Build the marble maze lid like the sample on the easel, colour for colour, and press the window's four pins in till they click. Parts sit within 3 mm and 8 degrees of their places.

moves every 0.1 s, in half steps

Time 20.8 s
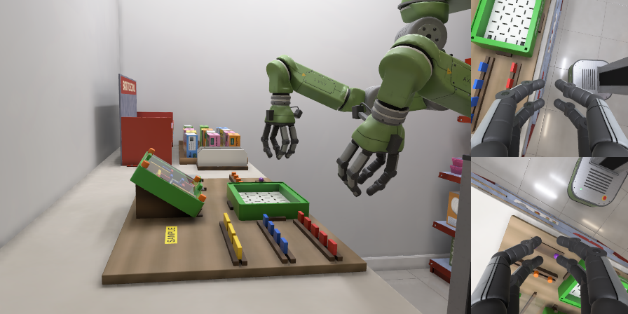C508 R537541546500600500562500422023t518480647i518519646m482519647r482481647e610499544 L566541440486591540594500533015t518516646i518485646m482485647r482516647e643497440

B544514450
B537512458
B529510468
B518507480
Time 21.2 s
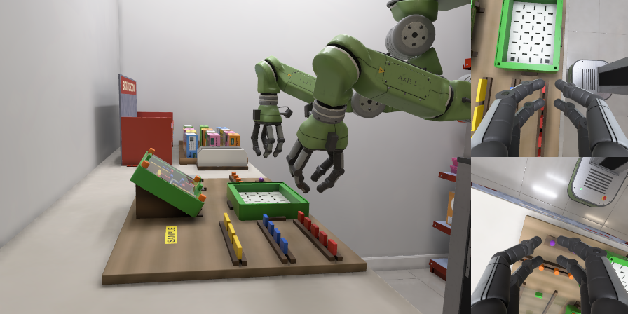C508 R529541553500600500550500414023t518480647i518519646m482519647r482481647e602499541 L543541445492591541598500519015t518516646i518485646m482485647r482516647e621497435

B508503491
hold
hold
hold
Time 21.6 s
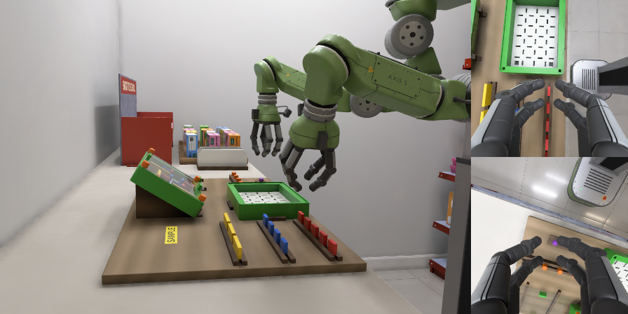C508 R528540555500600500548500412023t518480647i518519646m482519647r482481647e601499541 L539540446493591542599500517015t518516646i518485646m482485647r482516647e619497434

hold
hold
hold
hold
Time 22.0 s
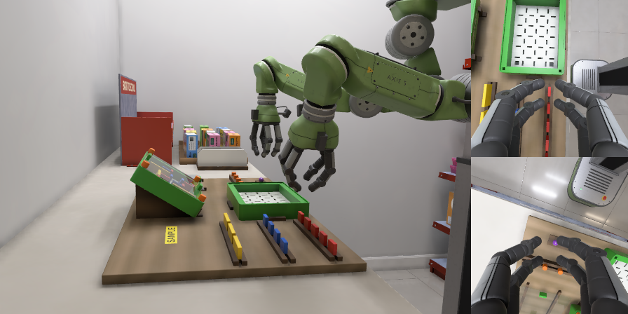C508 R528541555500600500548500412023t518480647i518519646m482519647r482481647e601499541 L539541446493591542599500517015t518516646i518485646m482485647r482516647e618497434

hold
hold
L504514501
L502530501
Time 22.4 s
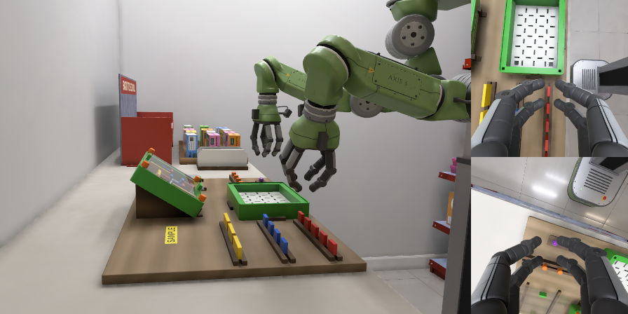C508 R528540555500600500548500412023t518480647i518519646m482519647r482481647e601499541 L539542446493591542599500517015t518516646i518485646m482485647r482516647e619497434

L502528501
L502518501
hold
hold
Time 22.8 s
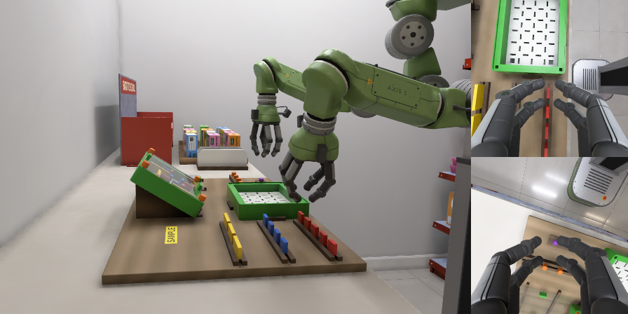C508 R528541555500600500548500412023t518480647i518519646m482519647r482481647e601499541 L539546446493591542599500517015t518516646i518485646m482485647r482516647e619500434

hold
hold
hold
L502500499
hold
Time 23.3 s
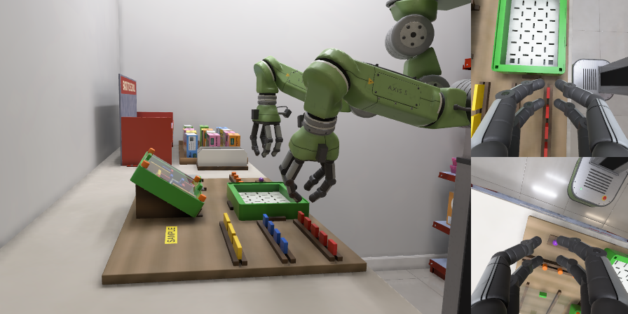C508 R528541555500600500548500412023t518480647i518519646m482519647r482481647e601499541 L539546446493591542599500517015t518516646i518485646m482485647r482516647e619500434

hold
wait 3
L499504504
L498512509500502500500
L499520511
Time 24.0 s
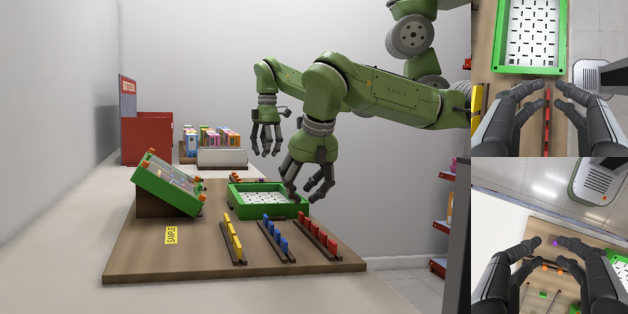C508 R528540555500600500548500412023t518480647i518519646m482519647r482481647e601499541 L539548447493591542599500516015t518516646i518485646m482485647r482516647e619500434

L499526511500502500500
L498526509
L500524506
L501520502
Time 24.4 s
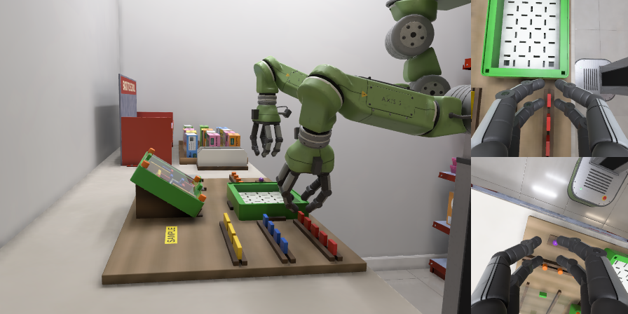C508 R528540555500600500548500412023t518480647i518519646m482519647r482481647e601499541 L538553449494591542599500515015t518516646i518485646m482485647r482516647e618503435

L502516499
L502508499
Lt500498500i500502500m500503500r500497500
L504500499t500495500i500504500m500505500r500495500
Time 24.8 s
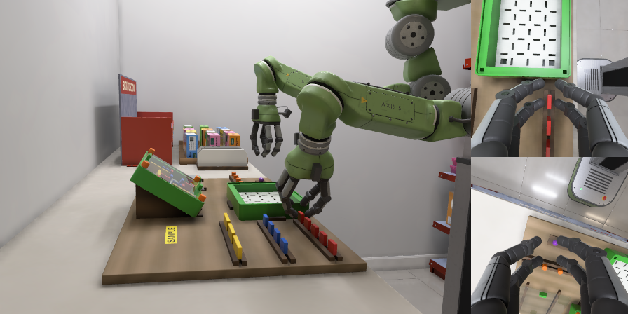C508 R528540555500600500548500412023t518480647i518519646m482519647r482481647e601499541 L538556449494591542599500515015t518515646i518485646m482485647r482515647e619504435

Lm500505500r500495500
Lt500495500i500504500m500505500r500495500
Lt500495500i500504500m500506500r500494500
Li500504500
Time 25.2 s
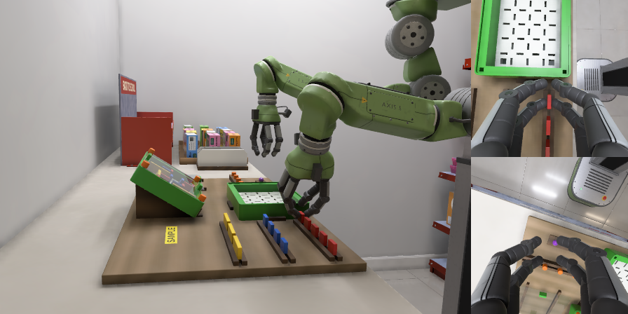C508 R528540555500600500548500412023t518480647i518519646m482519647r482481647e601499541 L538556449494591542599500515005t518510646i518489646m482489647r482511647e619504435

Lt500495500i500504500m500501499r500500499
Li500504500m500500499r500500499
L502498499t500499500i500502500m500504499r500497499
L502488499t500498498i500505498m500509497r500491497
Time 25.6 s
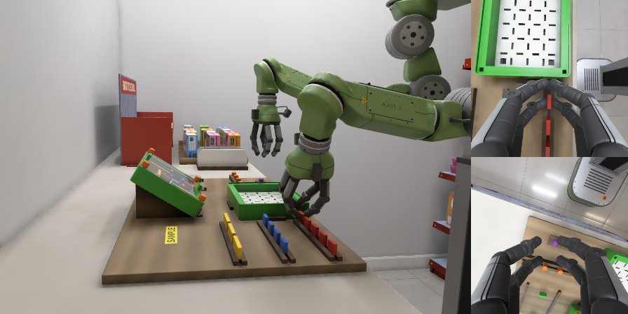C508 R528540555500600500548500412023t518480647i518519646m482519647r482481647e601499541 L538556449494591542599500515000t518506647i518492647m482490647r482511647e619504435

L501474502
L500456506500496500500t500494497i500509496m500513495r500487495
L497448511500488500500t500498499i500503498m500508497r500492497
L492462521500478500500
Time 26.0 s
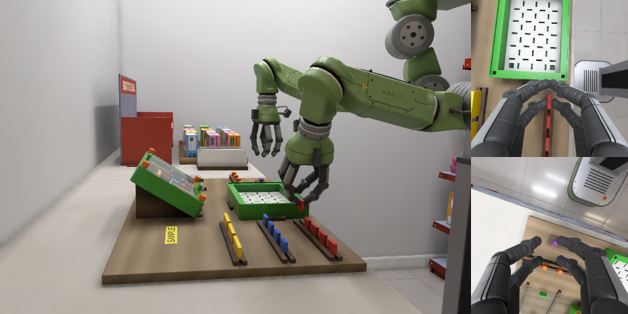C508 R528540555500600500548500412023t518480647i518519646m482519647r482481647e601499541 L538548451492591541598500519000t518506646i518493646m482491647r482509647e619500435

L486480531500468500500t500498499
L482492545500454500500
L479498556501442502500
L479500564501434502500
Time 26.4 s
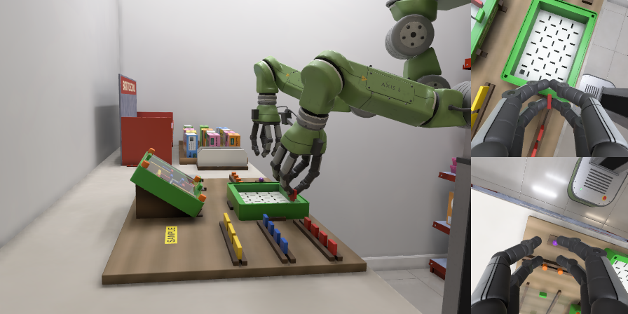C508 R528540555500600500548500412023t518480647i518519646m482519647r482481647e601499541 L534545458481591537589500545000t518506646i518493646m482491647r482510647e623501438

L483498570501428502500
L487498570501428502500
L490498572501426502500
L496500570501426502500
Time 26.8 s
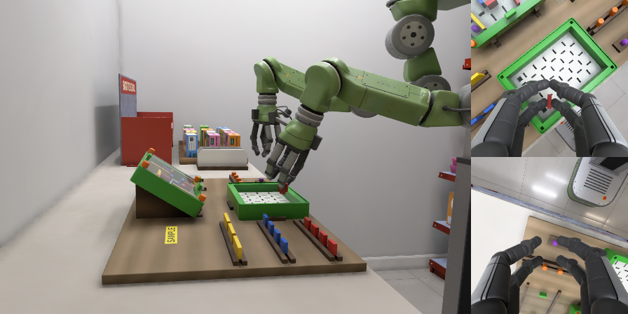C508 R528540555500600500548500412023t518480647i518519646m482519647r482481647e601499541 L529545475463591519547501588000t518506646i518493646m482491647r482510647e626501443

L500498569501430502500
L504498562502438501500
L507498552502444501500
L509500539500456500500
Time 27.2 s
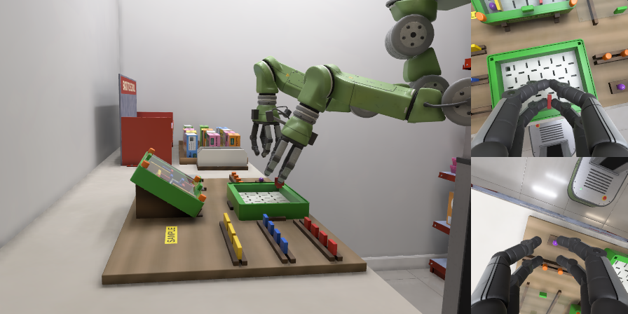C508 R528541555500600500548500412023t518480647i518519646m482519647r482481647e601499541 L529545488458591500501500600000t518506646i518493646m482491647r482510647e622498450

L508504527500470500500
L506510515502482499500
L504518505502490499500
L502518501
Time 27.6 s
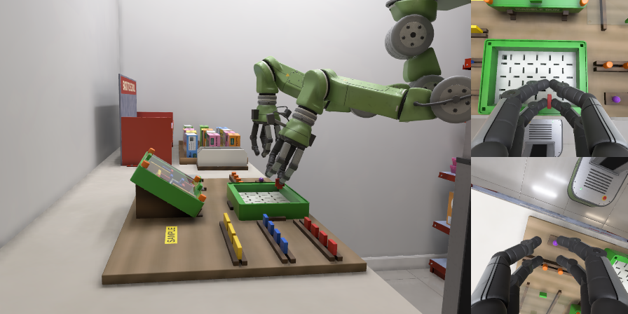C508 R528541555500600500548500412023t518480647i518519646m482519647r482481647e601499541 L530547492458591494486500599000t518506646i518493646m482491647r482510647e620498454

L502512499
Le498550501
Le499550502
hold
hold
